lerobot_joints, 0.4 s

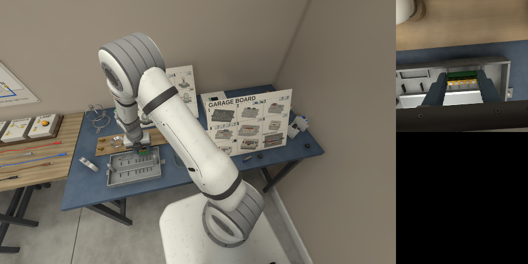R joints -30 41 112 1 26 36, 484 246 42, 0 1 -100, -11 -99 -1, 47. Torso joints 535. Base. Head -19 53. Camera -6 126 758, 57 -20 -80, -33 -94 0
{"j1.pos": -30.0, "j2.pos": 41.2, "j3.pos": 112.5, "j4.pos": 0.8, "j5.pos": 26.1, "j6.pos": 35.9, "grip.pos": 42, "t1.pos": 534.7, "forward.pos": 0.0, "left.pos": 0.0, "turn_left.pos": 0.0, "pan.pos": -19.2, "tilt.pos": 52.8}

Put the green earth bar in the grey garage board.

{"j1.pos": -30.0, "j2.pos": 44.0, "j3.pos": 111.9, "j4.pos": 0.8, "j5.pos": 23.8, "j6.pos": 35.9, "grip.pos": 33, "t1.pos": 534.7, "forward.pos": 0.0, "left.pos": 0.0, "turn_left.pos": 0.0, "pan.pos": -19.2, "tilt.pos": 52.8}
